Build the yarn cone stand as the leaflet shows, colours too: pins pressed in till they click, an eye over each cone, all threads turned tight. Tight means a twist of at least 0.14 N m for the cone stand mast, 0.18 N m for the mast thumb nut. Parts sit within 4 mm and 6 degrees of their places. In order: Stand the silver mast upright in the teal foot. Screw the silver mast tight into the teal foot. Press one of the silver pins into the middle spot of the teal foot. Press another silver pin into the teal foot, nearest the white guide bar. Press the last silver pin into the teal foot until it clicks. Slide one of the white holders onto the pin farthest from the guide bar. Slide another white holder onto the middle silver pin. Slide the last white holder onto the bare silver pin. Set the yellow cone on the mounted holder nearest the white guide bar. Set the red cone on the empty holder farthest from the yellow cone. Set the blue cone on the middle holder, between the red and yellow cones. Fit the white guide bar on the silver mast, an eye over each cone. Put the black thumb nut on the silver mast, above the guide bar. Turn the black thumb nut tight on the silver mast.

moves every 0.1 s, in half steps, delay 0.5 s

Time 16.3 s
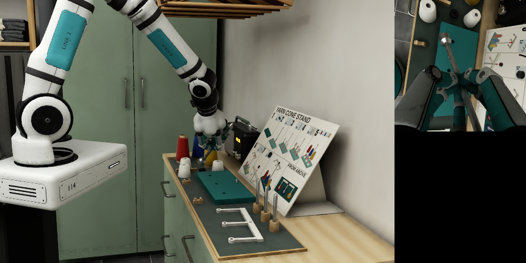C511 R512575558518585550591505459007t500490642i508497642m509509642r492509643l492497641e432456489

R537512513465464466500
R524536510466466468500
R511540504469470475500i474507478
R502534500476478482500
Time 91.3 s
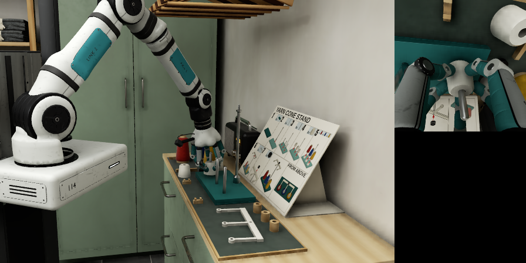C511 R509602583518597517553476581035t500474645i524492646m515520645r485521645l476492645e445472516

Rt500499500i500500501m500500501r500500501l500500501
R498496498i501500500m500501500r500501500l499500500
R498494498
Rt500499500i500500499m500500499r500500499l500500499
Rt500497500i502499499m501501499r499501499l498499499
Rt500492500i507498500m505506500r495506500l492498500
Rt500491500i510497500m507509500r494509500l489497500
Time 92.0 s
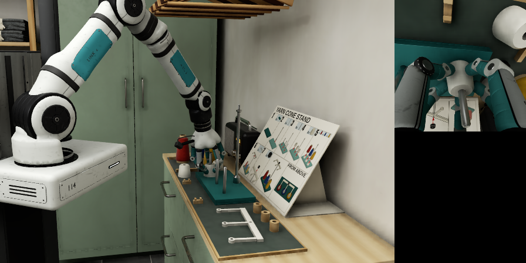C511 R509602583518597517553476581037t500473646i525491646m515521646r484521646l475491646e446473517

Ri508498501m505507501r495507501l492498501
Rt500497501
R500494498
R500480498
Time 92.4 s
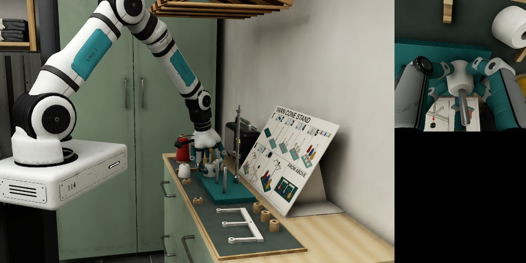C511 R509602583518597517553476581041t500471646i527491646m516523646r483523646l474490646e446472517

R498462498
R498442498
R498426500
R499420504500504498500
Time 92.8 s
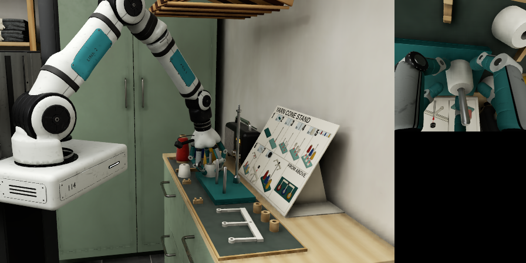C511 R509602583518597517553476581059t500462646i536488647m522530646r478530646l465488646e446472517

R503426514498510498500
R512450545497520496500
R524478577497528492500
R527508591497532492500
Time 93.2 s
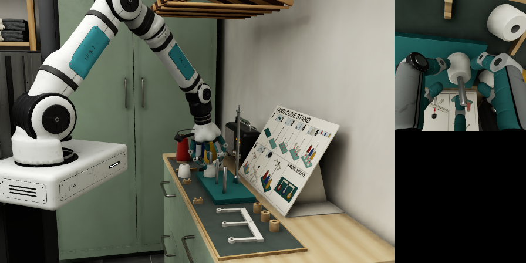C511 R509594583518597517553476581060t500462647i536488647m522530647r478531647l464488647e443469514

R524528585498532490500
R518548564500530490500
R512562541502528489500
R504560520502522491500
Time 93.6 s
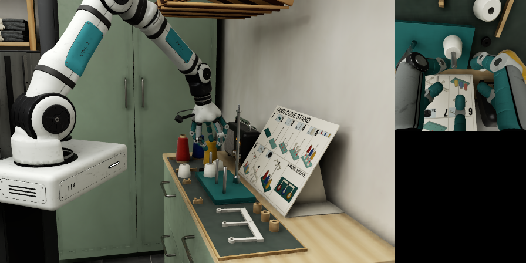C511 R511579587521597515559475577060t500462647i536488647m522530647r478531647l464488647e439466512

R499544506501516494500
R498522500
hold
hold
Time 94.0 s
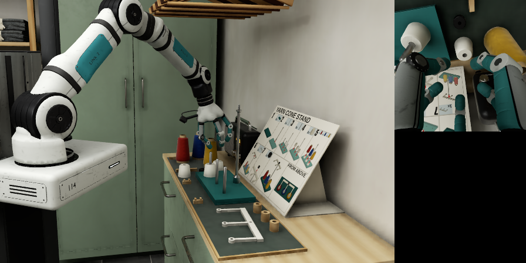C511 R516585605530595506574473562060t500462647i536488647m522530647r478531647l464488647e444479527

hold
R499512496
R499528496
R500540498
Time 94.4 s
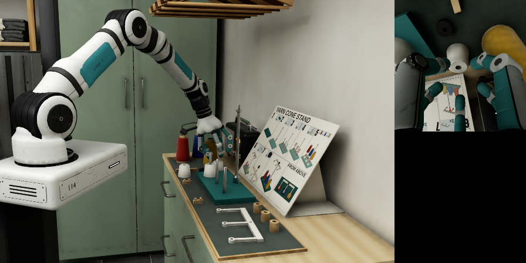C511 R517595608534594503580469552060t500462647i536488647m522530647r478531647l464488647e445485533

R500540498t500502500i498501500m499499500r501499500l502501500
R498534498t500506500i494502500m497496500r503496500l505502500
R498524498t500509500i491503500m495493500r505493500l508503500
R498510498t500511500i489503500m494491500r507491500l510504500
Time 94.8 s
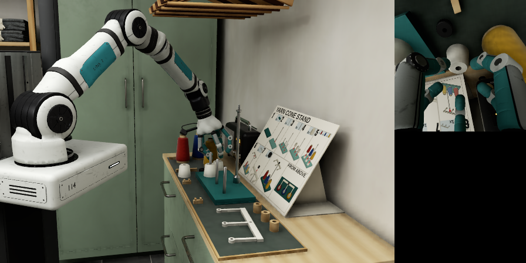C511 R517596608535594503580469552060t500462647i536488647m522530647r478531647l464488647e446486533

Rt500506500i494502500m494492500r506491500l507502500
Rt500506500i494502500m497496500r503496500l505502500
Rt500506498i493502497m496495498r504494497l506502498
Rt500515493i480506490m489485491r512484490l517506491
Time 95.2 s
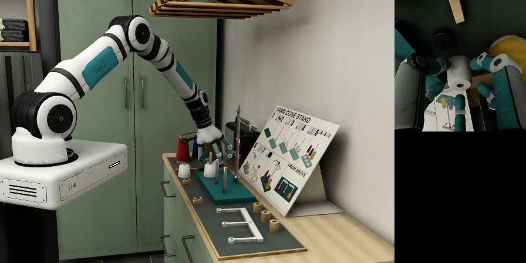C511 R517605608534594503580469552056t500464647i535489647m521529647r478530647l466489647e447490535

Rt500521488i472509483m484477484r518476483l526508484
Rt500517491i477507487m486481487r515480487l521506488
Rt500515492i479506488m487483489r514483489l518506490
R500496498l517505491
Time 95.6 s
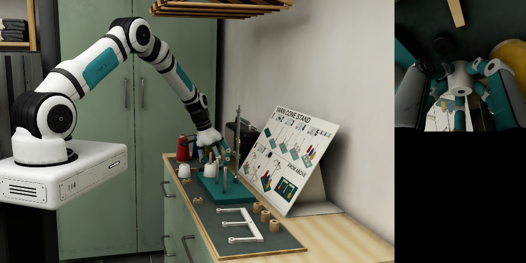C511 R517607608534594503580469552040t500472648i527491648m516522647r483523648l474492647e448490536

R500478498
R500452498500496500500
R499424492500486502500t500516492i478507488m487483488l518506490
R497404482499478504500
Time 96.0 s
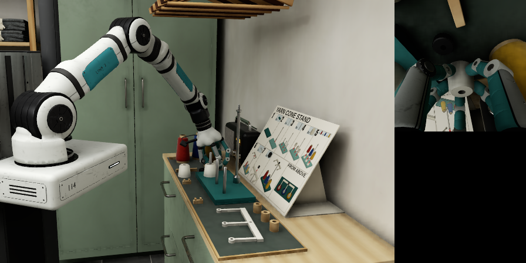C511 R517607608534594503580469552037t500475646i525492647m516521646r484522646l477493645e448490536

R495400464497474505500m486482488r515482488
R496408444498472502500
R495428420498472502500
R492450404499474504500i477506487l519506490
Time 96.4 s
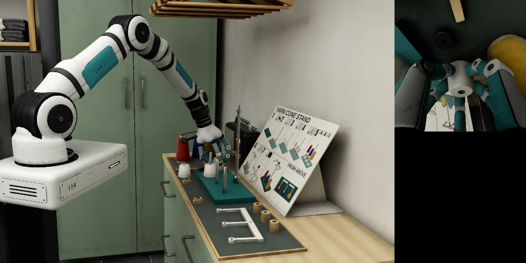C511 R517602608534594503579469553037t500475646i525492647m516521646r484522646l477492645e447488534

R491470396499474504500
R492484392498472502500
R490498392498474502500
R491508398498476502500
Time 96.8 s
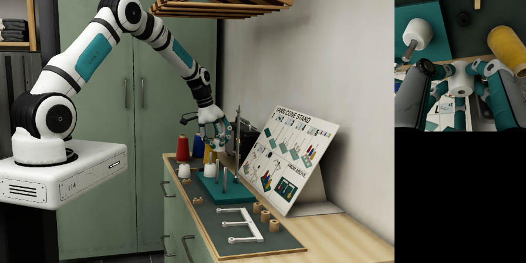C511 R517582601531595509568471567037t500475646i525492647m516521646r484522646l477492645e442474523

R494516422498480502500
R494518448498486502500
R497512474498492500500
hold
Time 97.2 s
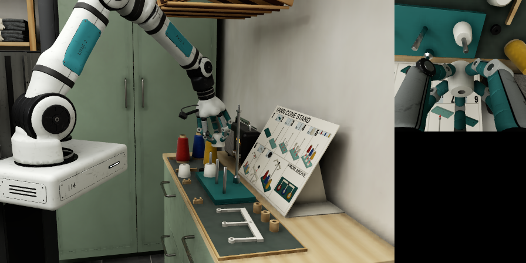C511 R515574578527595514553473580037t500475646i525492647m516521646r484522646l477492645e437463506

hold
R498498498
R498500498
R500508498
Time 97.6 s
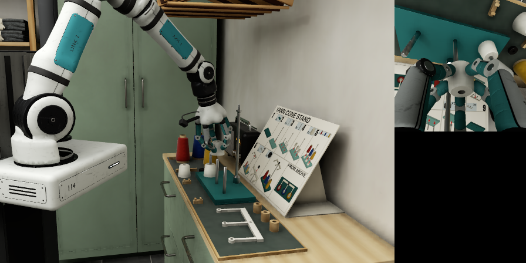C511 R514578561523596518541474587037t500475646i525492647m516521646r484522646l477492645e434459498

R500518498500500502500
R500526498
R500530498500500500500t500517491r516483488l518505490
R498544498
R498558498
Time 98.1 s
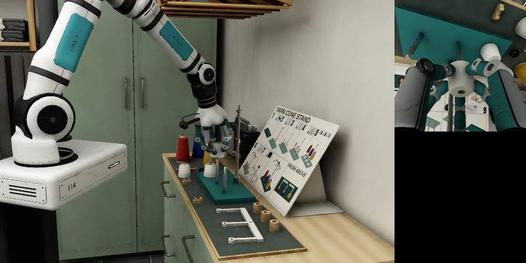C511 R514578560523596517540475588037t500475646i525492647m516521646r484522646l477492645e435459498

R497566496
R497564496
R498550498
R498532498
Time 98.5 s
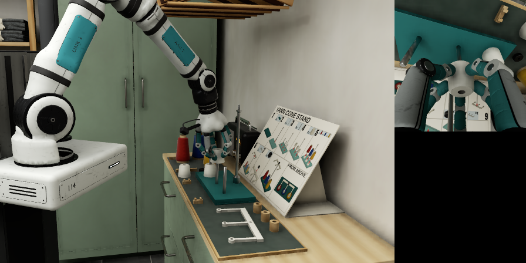C511 R514584560522596517540475588037t500475646i525492647m516521646r484522646l477492645e437461500

R498512498
R498502498
hold
Ri476507486m485482487
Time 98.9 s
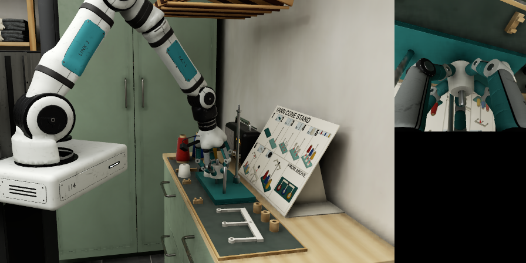C511 R514598560522596517540475588037t500475646i525492647m516521646r484522646l477492645e444465505

Rt500513493i481505490m488486491r512487491l514503493
R498498498t500505498i493502497m496495497r504495497l505501498
R498496498t500499500i501500500m501500500r500500501l499500500
Rr500501500
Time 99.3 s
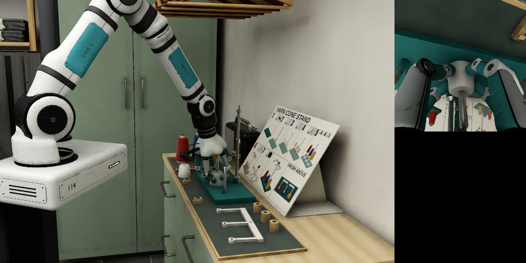C511 R514603560522596517540475588037t500475646i525492647m516521646r484522646l477492645e446467506

R500496498m500501500
R500494498t500500499i500500499m500501500r500500499l499500500
Rt500497500i502499500m501502500r499502500l498499500
R498496498t500492500i506498500m504506500r496506500l493498500
Rt500489500i509497500m505508500r494509500l490497500
Rt500492500m504506500r496506500
Rl494498501
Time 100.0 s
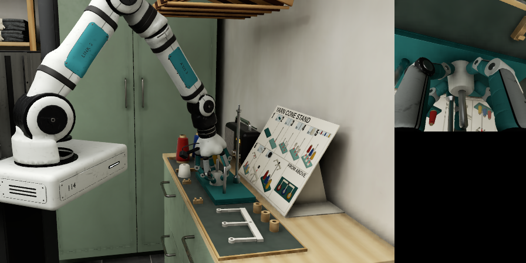C511 R514602560522596517540475588041t500472647i527491647m518522646r483523646l475492646e446467506

R498494500
R498480498
R498460498
R498438498
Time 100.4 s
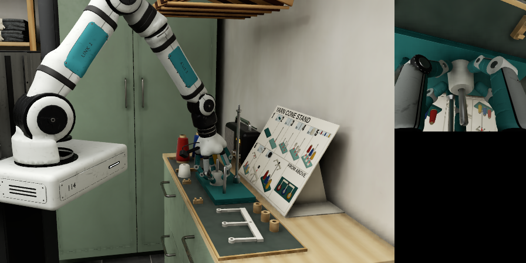C511 R514602560522596517540475588053t500465647i532490647m520527646r480528646l470490646e446467506

R498424498
R492418501
R481426508
R451458519
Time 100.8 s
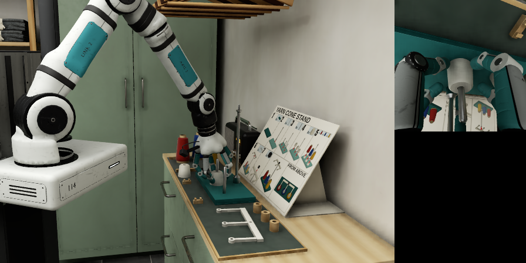C511 R514600560522596517540475588060t500462647i536488647m522530646r478531646l464489647e445466506

R423496533
R417520548500500498500
R425530559
R440536570
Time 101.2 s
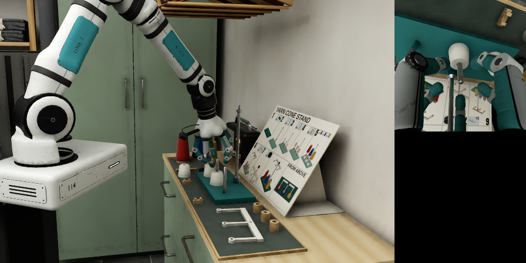C511 R513585560522596517540475588060t500461647i537488647m522530646r478531646l464488647e437461500

R453540576502500500500
R464538578
R471536575
R480528559
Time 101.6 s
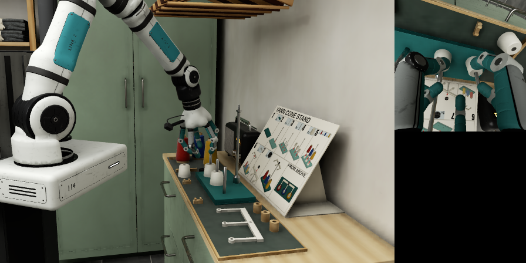C511 R500582567523596517540475588060t500461647i537488647m522530646r478531646l464488647e430458499

R487520541
R493508520
R497500505502500498500
hold
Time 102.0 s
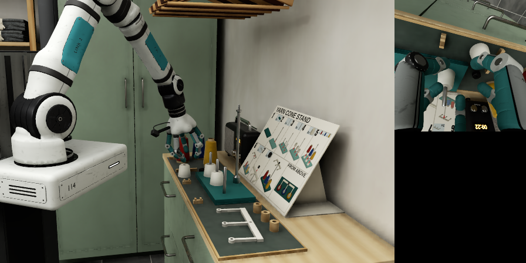C511 R489591584524596517540474588060t500461647i537488647m522530646r478531646l464488647e430462510

hold
hold
hold
hold
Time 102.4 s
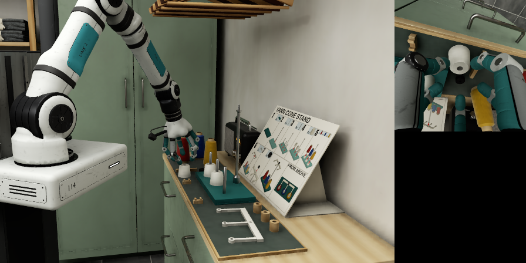C511 R486595594524596517540474588060t500461647i537488647m522530646r478531646l464488647e432467518

R502500498
hold
R500498498
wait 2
R500512498
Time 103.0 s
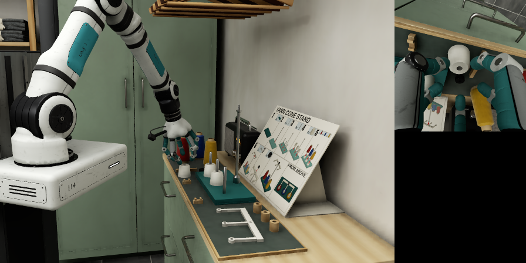C511 R486595594524595518540473588060t500461647i537488647m522530646r478531646l464488647e432466518

R500528498
R500540500
R498542500t500502500i498501500m499499500r501499500l502500500
R498534498t500506500i495502500m497496500r503496500l505502500
R499522496t500509500i492503500m495493500r505493500l508503500
R500510498t500510500i490503500m494492500r506491500l510503500
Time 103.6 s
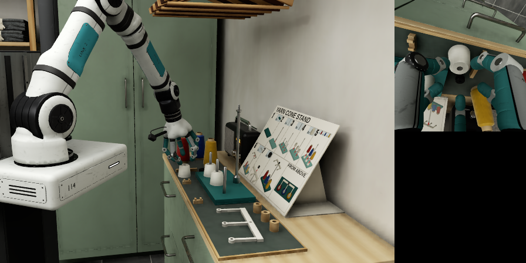C511 R486597594524595518540473588060t500461647i537488647m522530646r478531646l464488647e432467519

Rt500505500l505501500
Rt500508497i489503496m494492496r506492496l511503496
Rt500516492i478507488m487482489r513482489l522507488
Rt500525486i468511479m481473480r519474480l532511479
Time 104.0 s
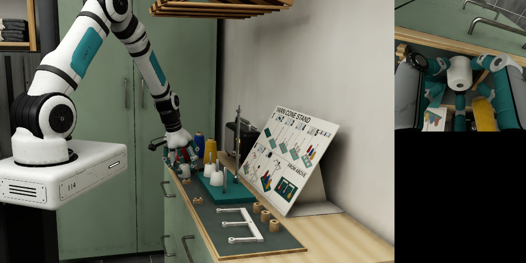C511 R486605594524595518540474588057t500464647i535489647m522529646r479530646l466489647e435471523

Rt500525486i468511478m480473479r519474480l532511479
Rt500525485i468511477m480473478r519474479l532510478
Rt500524486i468511478m480473479
R500496498i469510479m480474479r519475480l531509479
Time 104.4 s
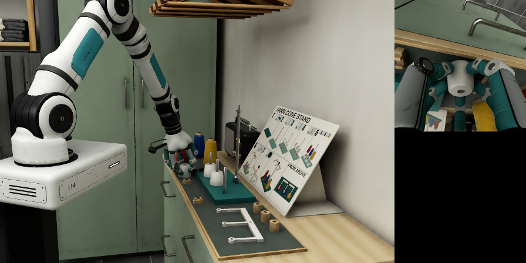C511 R486607594524595518540473588040t500472647i526491647m516522646r484522646l474491646e435472524

R499478496
R500458490
R508444464500502502500
R514442434498504502500
R519444415498504502500
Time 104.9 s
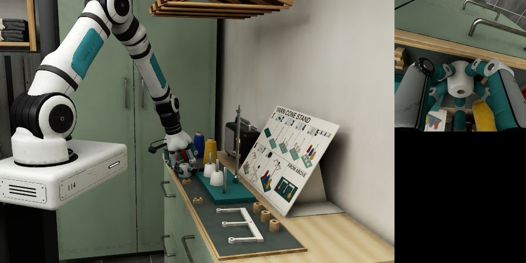C511 R486607594524595518540473588035t500475645i524492645m515521645r485520645l476493645e435471524

R521450407498506502500
R525454404498506502500
R530456407498504500500
R539456412498504500500l532508479
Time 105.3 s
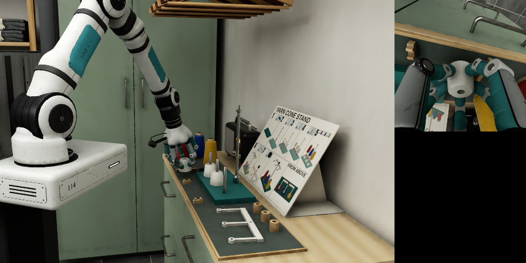C511 R486599591524595518540474588035t500475645i524492645m515521645r485520645l476493645e433467518

R548454416498506502500
R561456426498506502500
R574460436498506500500
R578476439496506501500
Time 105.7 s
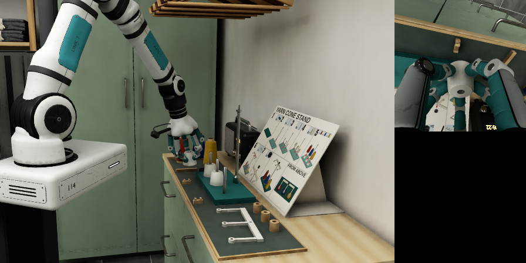C511 R491588571523596516544475586035t500475645i524492645m515521645r485520645l476493645e429459503

R575492441
R554508451498504500500
R530516462
R510512480
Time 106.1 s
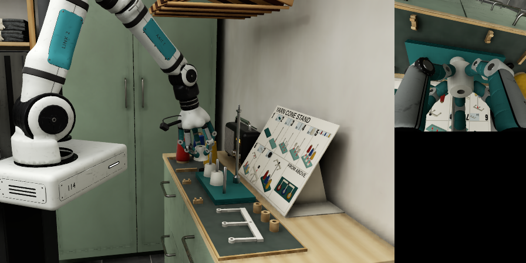C511 R502579553522596515547476585035t500475645i524492645m515521645r485520645l476492645e426455492

hold
R498498498
hold
hold
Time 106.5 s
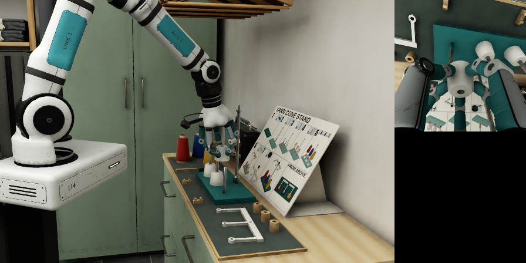C511 R518577541522597513550478583035t500475645i524492645m515521645r485520645l476492645e432457491

hold
hold
R496498501
Ri469511479r520476481l532507479
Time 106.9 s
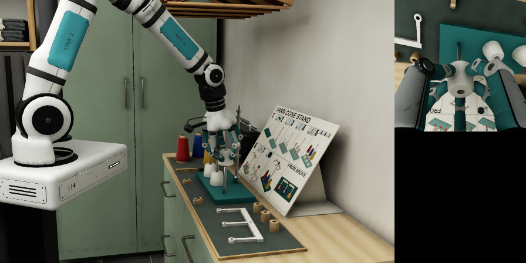C511 R519579538522597512551478583035t500475645i524492645m515521645r485520645l476492645e434457491

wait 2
R500508498499500504500
R500520500497500507500
R500526500497500507500
R500528500
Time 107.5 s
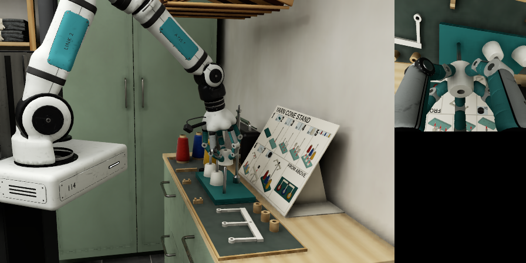C511 R519579539522597512551478583035t500475645i524492645m515521645r485520645l476492645e434457491

R498542498
R495558497
R497566496
R498566498
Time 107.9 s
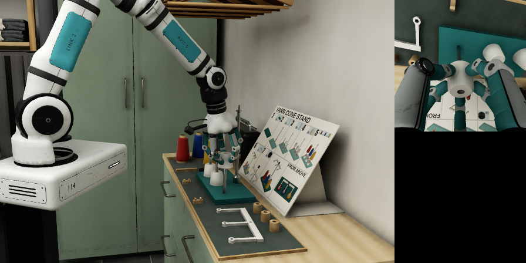C511 R519582539519598511551481584035t500475645i524492645m515521645r485520645l476492645e436458492

R498550498
R496532499
R498514498
R498504498
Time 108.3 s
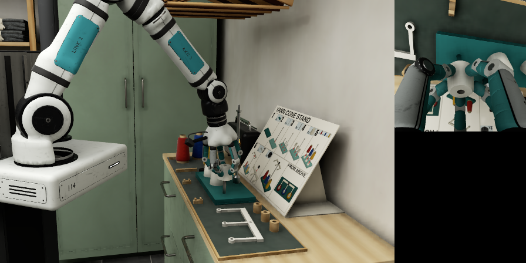C511 R519593539518598511552482584035t500475645i524492645m515521645r485520645l476492645e442461495

hold
hold
R498498498t500513494i483506491m490485492r511487492l518504491
Rt500501500i499500500m500499500r500499500l501500500
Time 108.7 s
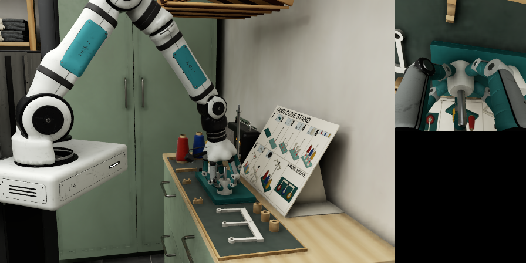C511 R519603539518598511552481584035t500475645i524492645m515521645r485520645l476492645e448465499

R498496498t500499500i501500500m500501500r500501500l499500500
hold
R498496498t500500499i500500499m500500499r500500499
R498494498t500500499i500500499m500500499r500500499l500500499
Rt500496500i504499500m502503500r498503500l496498500
Rt500490500i510497500m506508501r494509501l490496500
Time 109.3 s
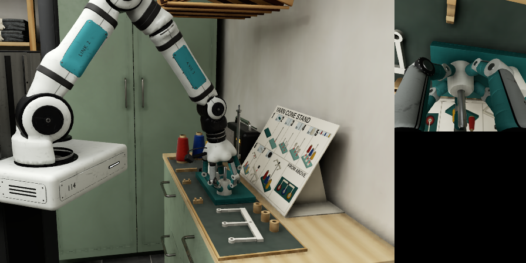C511 R519603539518598511552481584037t500474646i525492646m516521645r485521645l476492645e448465499

Rt500490501m506508501l490496501
Rt500494501i506498501m504505501r496506501l493498501
R500496500
R500478498
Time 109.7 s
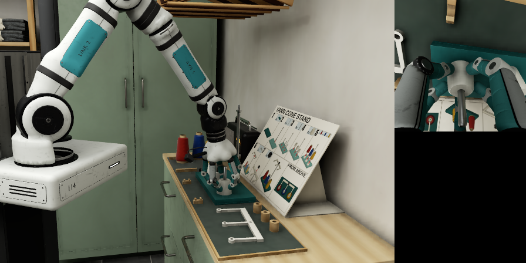C511 R519602539518598511552481584040t500472646i527491646m517523645r483522645l474492646e448465498

R498458498
R496434499
R496420501t500498500i502499500m501502500r499501501l498500500
R490418512502500500500t500497500i503499500m502503500r498502501l497499500
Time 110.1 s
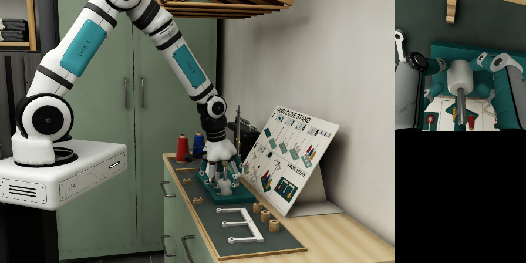C511 R519602539518598511552481584059t500462646i536489646m522530646r478530646l465488646e448465498

R481428530502498500500
R468452559504496499500r499502500
R458476581506496499500
R458492593506496497500
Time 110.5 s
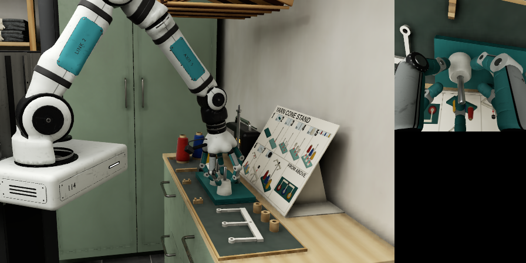C511 R519594539518598511552481584060t500462647i536488647m523530646r478531646l464488646e443462496

R463496598508496497500
R474498602508496499500
R486498602508496499500
R495498603508496499500
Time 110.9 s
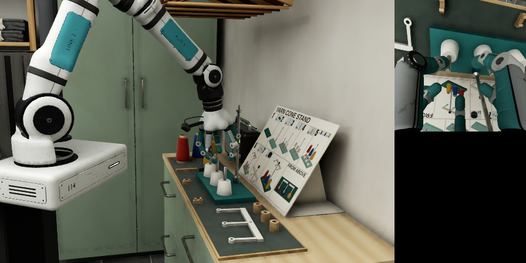C511 R515579546519597513550479584065t500459647i539487647m524533647r476532647l461487646e434458493

R499498602508496499500
R503498603508496499500
R505496603508496499500
R509496602508496499500
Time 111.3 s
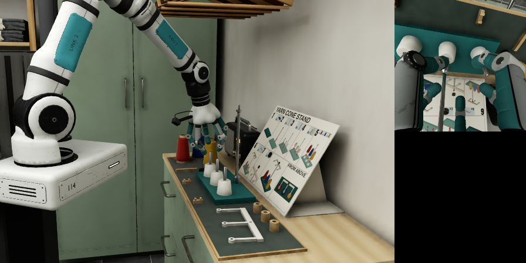C511 R508578568520596518548475584066t500459647i539487647m524533647r476533647l461487646e433459500

R511498602508496497500
R510498600508494497500
R509498594508496499500
R508498574506498499500
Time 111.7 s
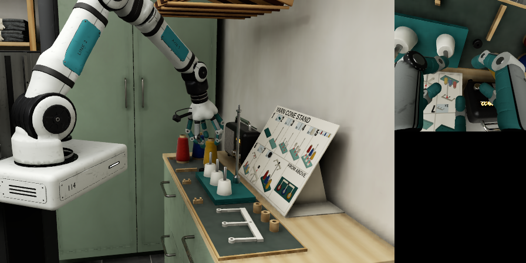C511 R507578591521595523545470584066t500459647i539487647m524533647r476533647l461487646e437465511

R505496550504498497500
R502496524504498497500
hold
hold
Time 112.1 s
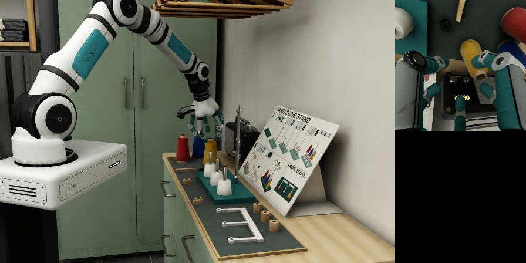C511 R509578614521594527542466584066t500459647i539487647m524533647r476533647l461487646e441474523

hold
hold
R498516498
R497536496
